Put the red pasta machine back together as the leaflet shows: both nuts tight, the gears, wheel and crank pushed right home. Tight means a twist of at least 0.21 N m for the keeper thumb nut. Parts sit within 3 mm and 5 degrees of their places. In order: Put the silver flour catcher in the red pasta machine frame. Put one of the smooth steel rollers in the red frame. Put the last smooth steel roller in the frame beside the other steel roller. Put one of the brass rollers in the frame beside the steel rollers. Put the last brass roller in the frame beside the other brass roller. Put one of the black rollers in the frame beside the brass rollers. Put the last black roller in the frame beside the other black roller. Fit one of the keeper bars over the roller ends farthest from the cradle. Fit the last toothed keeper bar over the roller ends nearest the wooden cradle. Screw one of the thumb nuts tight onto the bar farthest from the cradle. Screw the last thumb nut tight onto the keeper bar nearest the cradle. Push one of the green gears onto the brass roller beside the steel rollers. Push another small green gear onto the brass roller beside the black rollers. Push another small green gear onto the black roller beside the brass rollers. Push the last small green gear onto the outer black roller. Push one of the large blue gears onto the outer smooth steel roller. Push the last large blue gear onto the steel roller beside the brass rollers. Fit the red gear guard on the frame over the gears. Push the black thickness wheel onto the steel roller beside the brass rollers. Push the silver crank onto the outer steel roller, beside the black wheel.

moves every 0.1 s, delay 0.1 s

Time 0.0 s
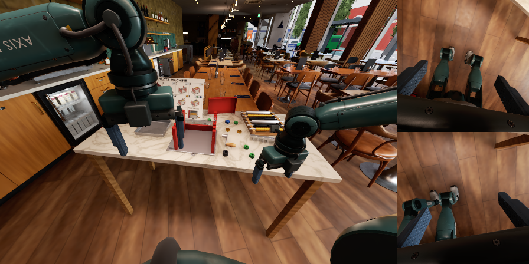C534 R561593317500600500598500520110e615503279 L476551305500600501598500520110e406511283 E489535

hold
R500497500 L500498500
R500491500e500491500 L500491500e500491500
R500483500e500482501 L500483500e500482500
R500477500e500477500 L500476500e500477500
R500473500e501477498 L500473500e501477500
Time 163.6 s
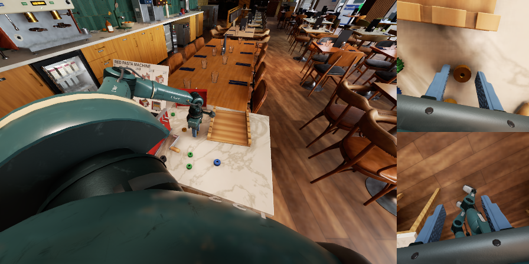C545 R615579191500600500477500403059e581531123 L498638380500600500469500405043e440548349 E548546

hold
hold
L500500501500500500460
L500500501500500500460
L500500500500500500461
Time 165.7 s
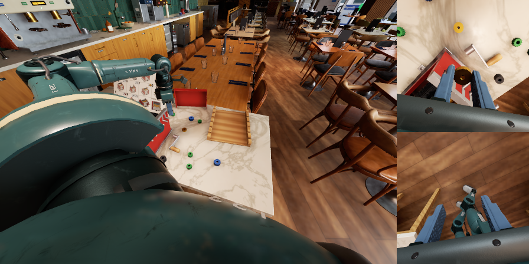C545 R615579191500600500477500403059e581531123 L465597378501600501528501404027e410536330 E548546

L443482497499476500500e476502468
L440493497499477500500
L438500497499477500500
L438501498500477500500
L438501498500477500500e488500475
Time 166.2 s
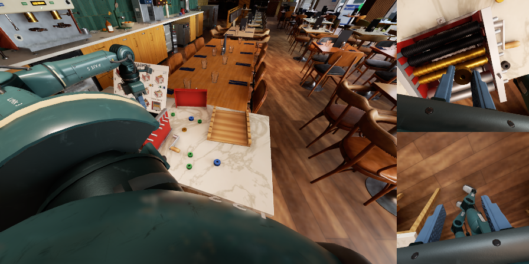C545 R615579191500600500477500403059e581531123 L433591377502600500567499425027e398536312 E548546

L439500497500478500500e491502479
L443501497500479500500e493501482
L450503497500481501500e495500486
L467508498500487501500
L485512500500494501500
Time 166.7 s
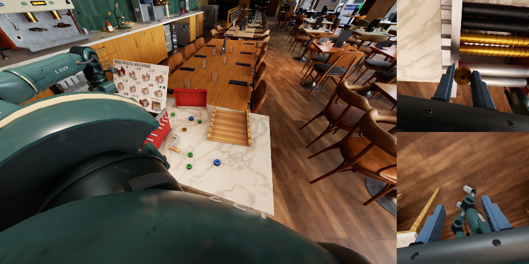C545 R615579191500600500477500403059e581531123 L404592376501600501590499456027e394537301 E548546

L495509501
L499503500500500500500
hold
hold
hold
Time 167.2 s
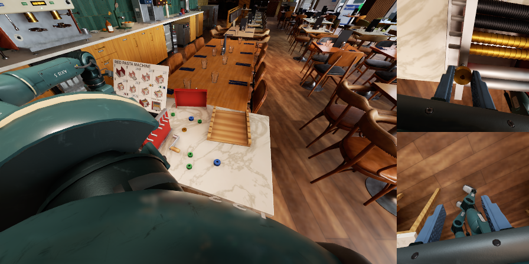C545 R615579191500600500477500403059e581531123 L401595376501600501591499458027e393537301 E548546

hold
L501500501
L501502502
L501504503499500501500
L501504502
L501504501
L500504501
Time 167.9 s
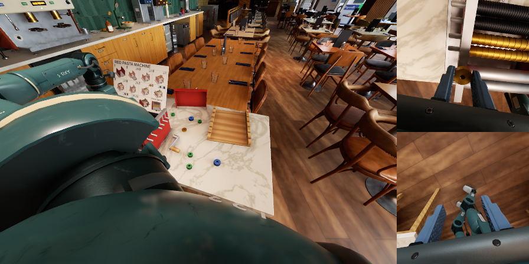C545 R615580191500600500477500403059e581531123 L402596377500600500591500458027e394537302 E548546

L500504501
L500505501
L500505501
L500505501
L500505501
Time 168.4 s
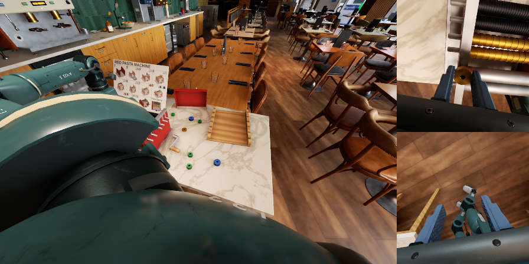C545 R615580191500600500477500403059e581531124 L402599377500600500591499458027e394537303 E548546

L500500500500500500500
L500500501
hold
hold
hold
hold
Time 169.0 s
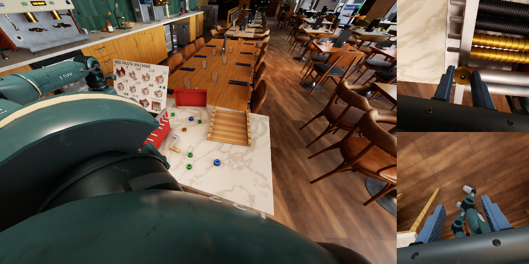C545 R615580191500600500477500403059e581531124 L402599377500600500591500458027e394537303 E548546

L500500501502513500504
L500501501502527500500
L501501501502540500500e499501498
L501501501501549501500
L501501501501554501500e499502500
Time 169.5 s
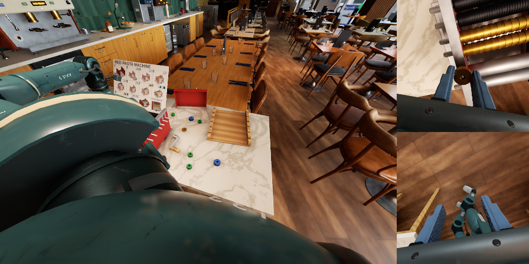C545 R615580191500600500477500403059e581531124 L402599377500600501571500429027e394537302 E548546

L500501501501555500500
L500501501501555500500
L500501501502555500500e499501499
L500501501502555500500
L500501501502555500500e499502499
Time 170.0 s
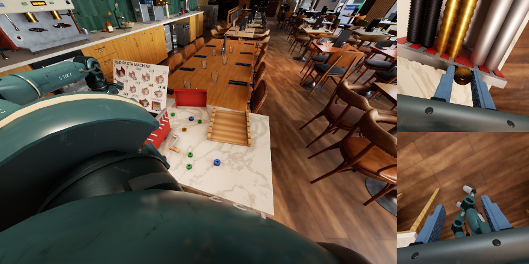C545 R615580191500600500477500403059e581531124 L402599376500600500468500405027e394537302 E548546

L500500501501555500500
L500500501501555500500e499501499
L500500501502554500500
L500500501502555500500e499502499
L500500501502555500500
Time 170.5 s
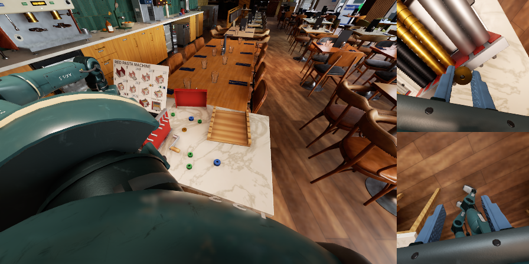C545 R615579191500600500477500403059e581531124 L402599376500600500403500476027e394537302 E548546

L500500501501555500500e499501500
L500500501501555500500
L500500501501555500500e499501500
L500500501501554500500
L500500501501554500500e499501500
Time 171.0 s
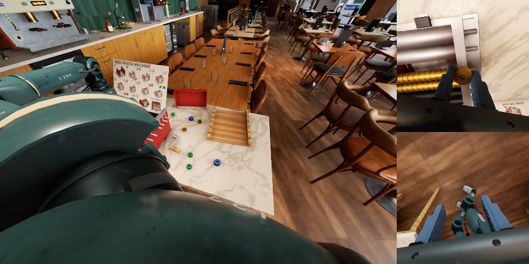C545 R615579191500600500477500403059e581531123 L401599376500600501429499570027e394537302 E548546

L500500502501555500500
L500500502501555500500e499502500
L500500502502555500500
L500500502502554500500e499501499
L500501502502554500500
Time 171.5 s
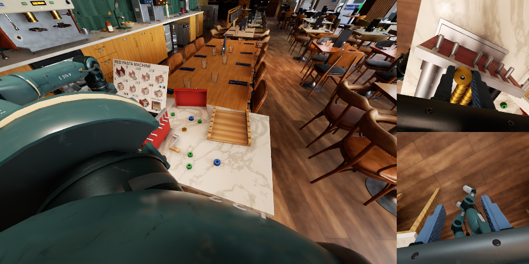C545 R615579191500600500477500403059e581531124 L401599376500600500523500597027e394537302 E548546

L500501502501554501500e499501500
L501501502501555501500
L501501501501553500500e499501499
L501501501501545500500
L501500501501533500500
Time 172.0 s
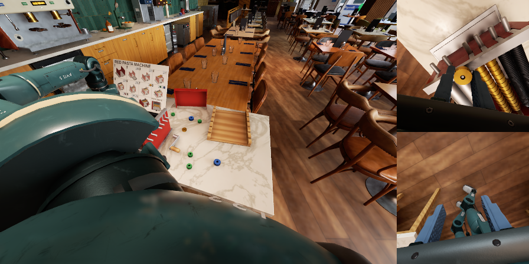C545 R615579191500600500477500403059e581531124 L402599377500600501594500535027e394537302 E548546

L500500501501518500500
hold
hold
L500501501500487499510e499503500
L500501501500472499500
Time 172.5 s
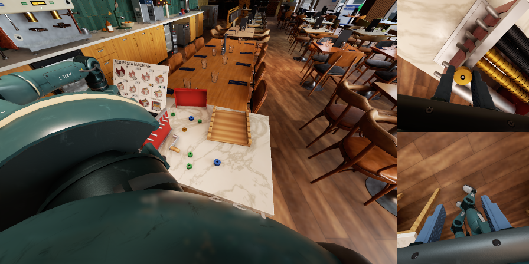C545 R615579191500600500477500403059e581531124 L402599376500600501599500515027e394537302 E548546

L500501500500457500500e499501499
L500500499499447500500
L499499499499443499500e499501499
L499500500499442499500
L500500500499442500500e499501500
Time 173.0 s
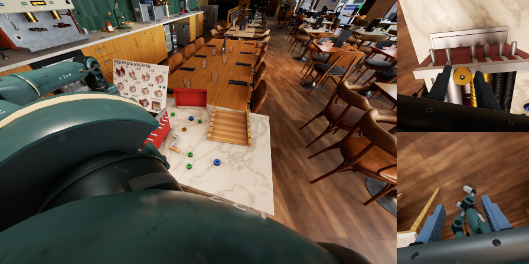C545 R615579191500600500477500403059e581531123 L401599376500600501551499586037e394537302 E548546

L500500499499442500500
L500500499500442500500e499500499
L500500499499442500500e499501499
L501500500499442499500
L500500500499442500500e499500500
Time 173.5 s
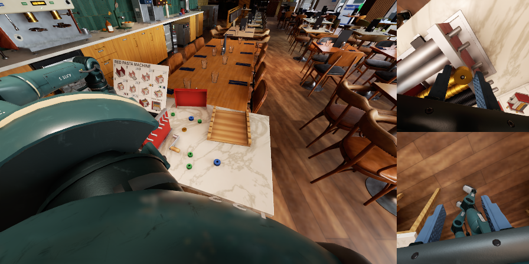C545 R615579191500600500477500403059e581531123 L402599376500600501448499586037e394537302 E548546

L500500500499442500500
L501500500500442500500e499501499
L501500500500442500500
L500500500499442499500e499500500
L500500500499442499500e500502500
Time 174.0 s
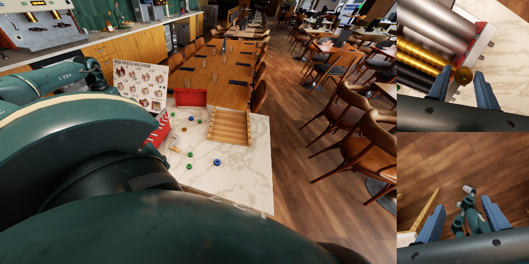C545 R615579191500600500477500403059e581531123 L402599376500600501400500494037e394537301 E548546

L500500500499442500500
L500500500499442500500e499499500
L501500501499442500500
L500500501499442500500e500500501
L500500500499442500500
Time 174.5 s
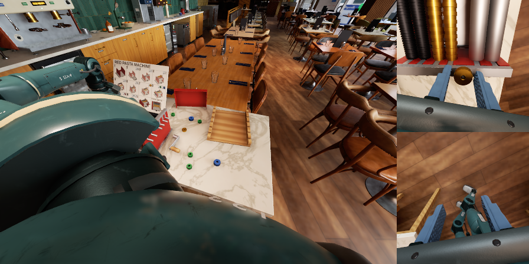C545 R615580191500600500477500403059e581531123 L402599376500600501448501414037e394537302 E548546

L500500500500442499500e499501499
L500500500500442499500
L500500501499441500500e499502500
L500500501499443500500
L500500500499453499500
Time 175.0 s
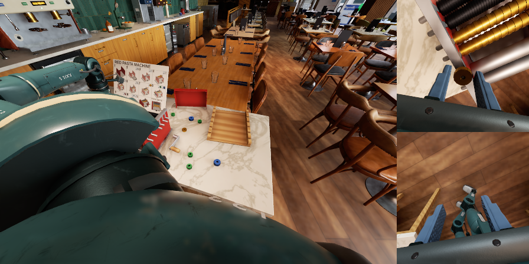C545 R615579191500600500477500403059e581531123 L402599377500600501561501421037e394537302 E548546

L500500500499467499484e499501500
L500500500500494500500
L500500500500520501500
L500500500501541500500
L500500500501553500500e499502499
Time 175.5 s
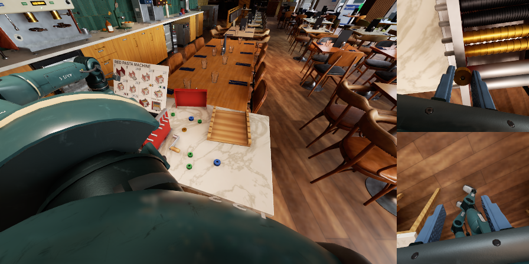C545 R615579191500600500477500403059e581531123 L402599376500600501573501431027e394537302 E548546

L500500500501557501500
L500500500501558501500e499501499
L499500500501558501500
L499500500501558500500e499501499
L499500500502558500500
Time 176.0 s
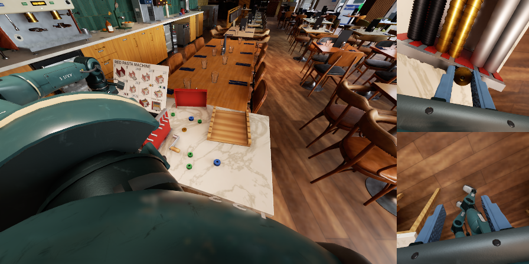C545 R615580191500600500477500403059e581531123 L402599376500600500475500403027e394537302 E548546

L499500501502559500500e498501498
L499500501502558500500
L499500501502558500500e499501499
L499500501502558500500
L500500501501558500500e499502499
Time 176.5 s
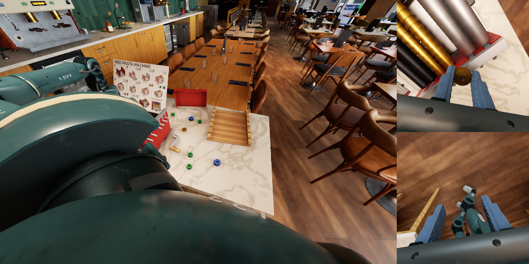C545 R615580191500600500477500403059e581531124 L402599376500600500403500477027e394537302 E548546

L500500501501558500500
L500500502501559500500e499501500
L500500502502558500500
L500500502502558500500e499501499
L501500501501558500500
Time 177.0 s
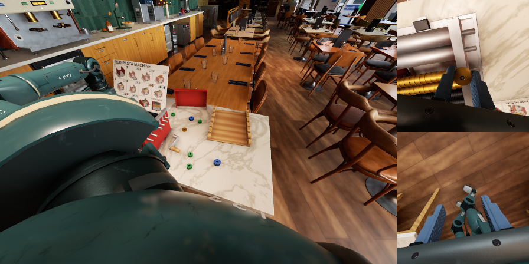C545 R615579191500600500477500403059e581531124 L401599376500600501434499575027e394537302 E548546

L501500501501558500500e499502500
L501500501502559500500
L501500501502558500500e499501499
L501500501501558500500
L501500501501558500500e499501500
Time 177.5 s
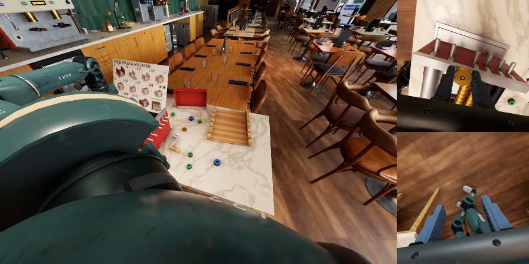C545 R615579191500600500477500403059e581531123 L401599376500600501525499597027e394537302 E548546

L501500501501558500500
L501500500501557500500e499502499
L501500500501548500500
L501500500501535500500
L501500500501520500500
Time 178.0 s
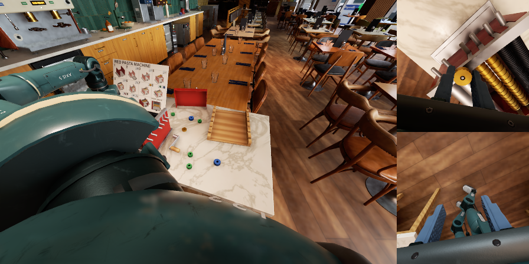C545 R615579191500600500477500403059e581531123 L401599377500600501596500530027e394537302 E548546

hold
hold
hold
L500500500500486500510e499503500
L500500500499471499500
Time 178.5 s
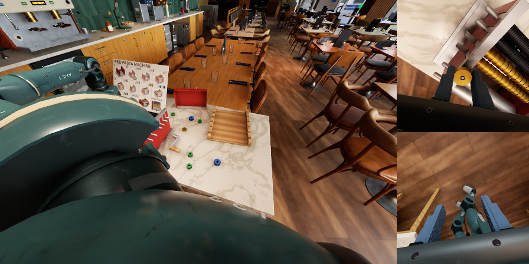C545 R615579191500600500477500403059e581531123 L402599377500600501599500514027e394537302 E548546

L500500499499458499500e499501500
L499500499499448500500
L499500500499443500500e499500500
L500500500499442500500
L500500500500442500500e499501499
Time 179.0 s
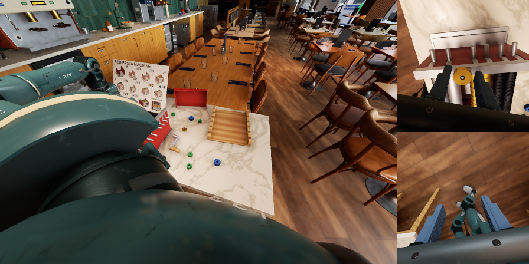C545 R615579191500600500477500403059e581531123 L401599377500600501551499586037e394537302 E548546

L500500500500442500500
L500500499499442499500e499501499
L500500499499442499500
L500500500499441500500e499500499
L500500500499442500500
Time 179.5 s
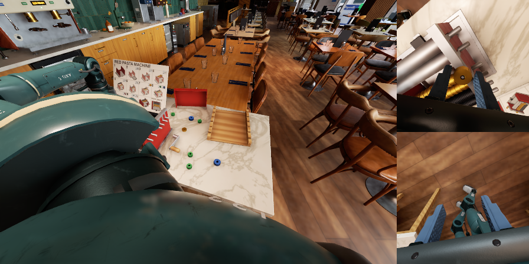C545 R615579191500600500477500403059e581531123 L401599376500600501448499586037e394537302 E548546

L500500500500442500500e499501499
L500500500500442500500
L501500500499442499500e499501500
L501500500499442499500
L500500500499442500500e499500500
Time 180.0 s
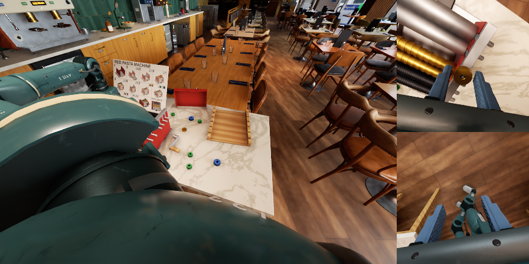C545 R615579191500600500477500403059e581531123 L402599376500600501400500494037e394537302 E548546

L500500500499442500500
L500500500499442500500e499501500
L500500500499442500500
L501500501499442500500e499501500
L501500501500442500500
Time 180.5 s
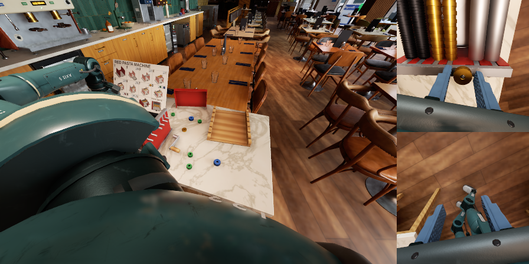C545 R615579191500600500477500403059e581531123 L402599376500600501458501409037e394537302 E548546

L500500501500442499500e499501500
L499500500499442499500
L499500500499442499500e499501500
L500500500499444500500
L500500500499453500500e499501500
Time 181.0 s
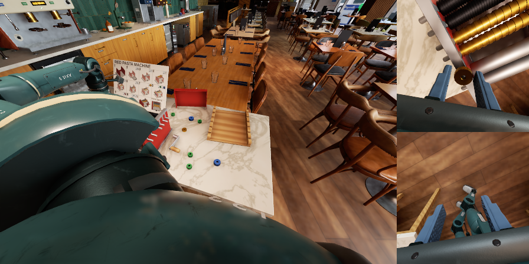C545 R615579191500600500477500403059e581531123 L402599376500600501560501420037e394537302 E548546

L500500500499467500484
L500500500500493500500
L500500500501520500500
L500500500501541500500e499501500
L500500500501553500500
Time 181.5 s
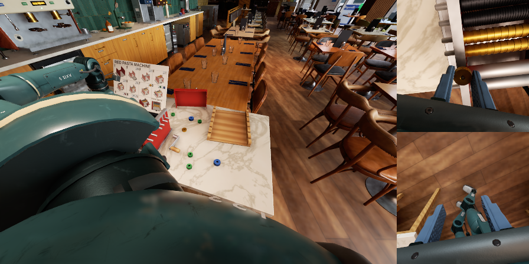C545 R615579191500600500477500403059e581531123 L402599376500600501578501437028e394537302 E548546

L500500500501557501500e499501500
L500500500501558501500
L500500500501558501500e499501500
L500500500501558500500
L500500500501559500500e499501499
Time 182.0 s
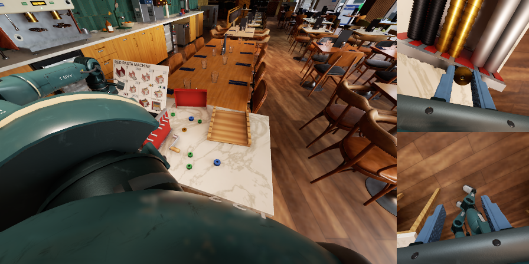C545 R615580191500600500477500403059e581531123 L402599376500600501475500403027e394537302 E548546

L500500500502559500500
L500500500502558500500e498501498
L499500500501558500500
L499500501501558500500e499502500
L500500501501558500500
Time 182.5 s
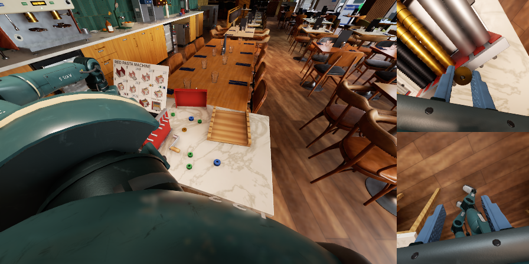C545 R615579191500600500477500403059e581531123 L402599376500600500403500477027e394537302 E548546

L500500501501558500500e499501499
L500500501501558500500
L500500501501558500500e499501499
L500500501501558500500
L500500501502558500500e499502499
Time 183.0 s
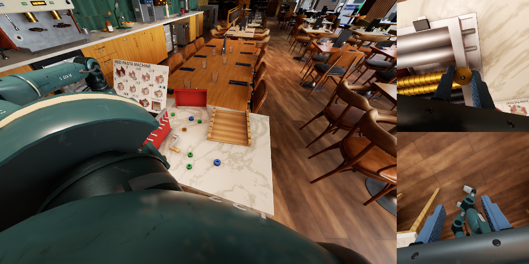C545 R615579191500600500477500403059e581531123 L401599376500600500426500567027e394537302 E548546

L500500501502559500500
L500500501501559500500e499501500
L500500501501558501500
L500500501501558501500e499501500
L500500501501558500500
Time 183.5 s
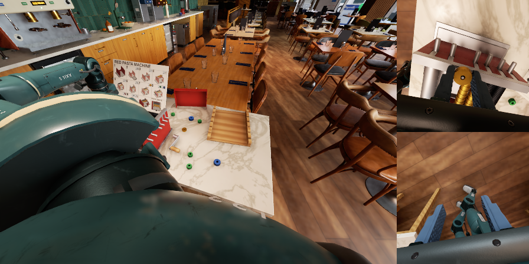C545 R615579191500600500477500403059e581531123 L401599376500600501535499594027e394537302 E548546

L500500501501558500500e499502499
L500500501501556500500
L500500501501547500500
L500500501501536500500e499501499
L500500501501520500500
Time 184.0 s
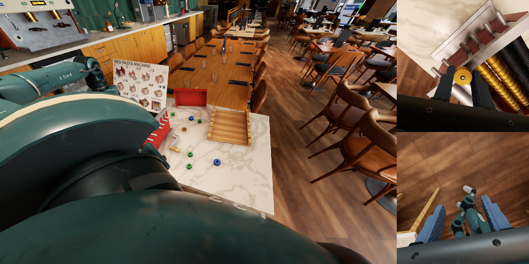C545 R615579191500600500477500403059e581531123 L401599376500600501597500524027e394537302 E548546

hold
hold
L500500500500487500510
L500500500500472500500
L500500499500457499500e499502498
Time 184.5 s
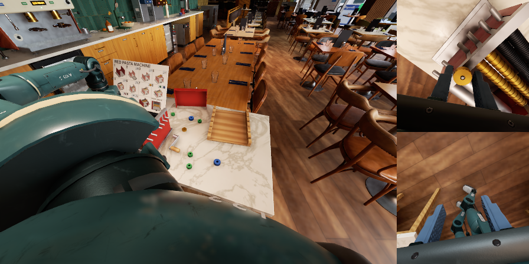C545 R615579191500600500477500403059e581531123 L402599376499600501597500525037e394537302 E548546

Re500498500 L499500499500447499500
L499500499499443500500e501501499
L500501500499442500500
L500501500499442499500e501503499
L500499499499442499500
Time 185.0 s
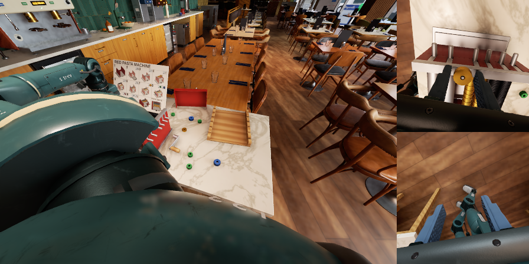C545 R615579191500600500477500403059e581531123 L401600376500600501542499591037e394537302 E548546

L500500499499442500500e500500499
L500500500499442500500
L500500500500442500500e500501499
L500500500500442500500
L500500499499442500500e499500500
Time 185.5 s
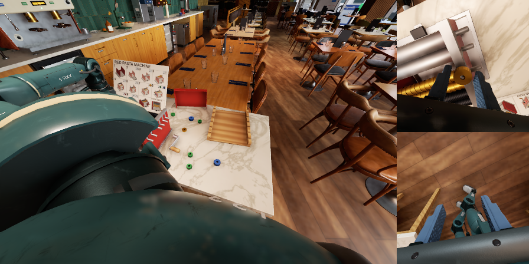C545 R615579191500600500477500403059e581531123 L401600376500600501431499573037e394537301 E548546

L500500500499442499500
L501500500499442499500e499500500
L501500500499442500500e501502500
L501500500499442500500
L500500500499442500500e499499500
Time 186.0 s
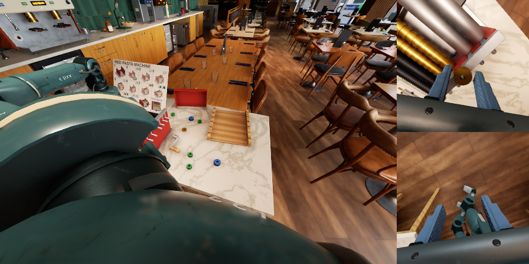C545 R615579191500600500477500403059e581531123 L402600376500600501404500473037e394538301 E548546

L500500500499442500500
L500500501500442500500e499500500
L500500501500442500500
L500500500499442499500e499501500
L500500500499442499500
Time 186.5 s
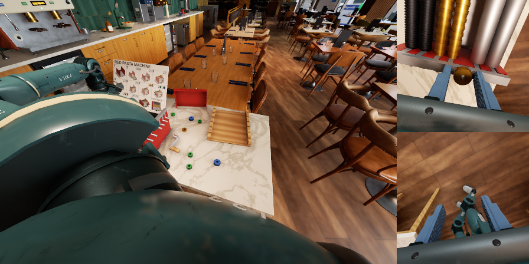C545 R615580191500600500477500403059e581531123 L402600376500600501479501402037e394537301 E548546

L500500501499442500500e499501501
L500500501499442500500
L500500500499443499500e499501500
L500500500499453499500
L500500500500467500484
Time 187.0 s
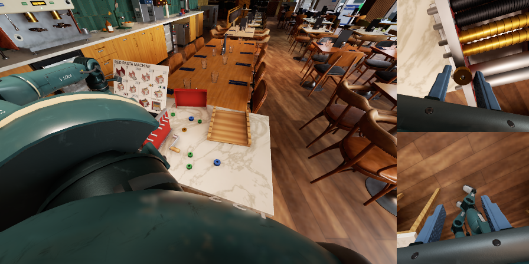C545 R615580191500600500477500403059e581531123 L402600376500600501575501433037e394537302 E548546

L500500500500494500500
L500500500500520500500e499503500
L500500500500541500500
L500500500501553501500e499501500
L500500500501557501500
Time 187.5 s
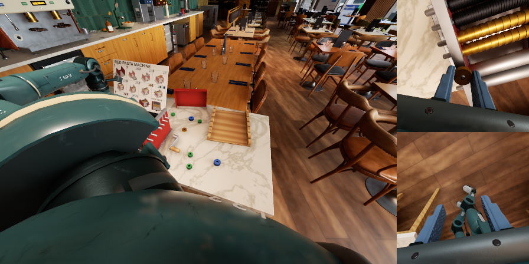C545 R615579191500600500477500403059e581531123 L402600376500600501557500418027e394537302 E548546

L500500500501558500500e499501499
L500500500501558500500
L500500500501558500500e499501499
L500500500502558500500
L500500500502558500500e498501498
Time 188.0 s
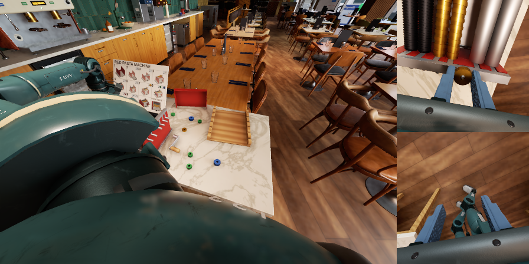C545 R615579191500600500477500403059e581531123 L402600376500600500465500406027e394537302 E548546

L500500500502558500500
L500500500501558500500e498501498
L500500500501558500500
L500500500501559500500e499502498
L500500500502558500500
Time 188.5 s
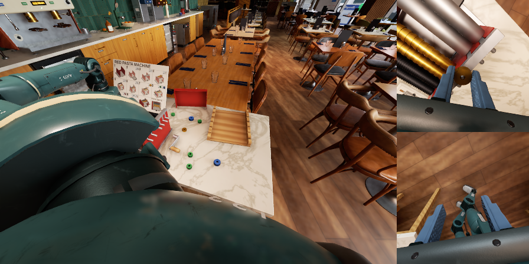C545 R615579191500600500477500403059e581531123 L402600376500600500401500487027e394537302 E548546

L500500500501558500500e498501498
L500500500501558500500
L500500500501558500500e499501500
L500500500501558501500
L500500500501558501500e499501500
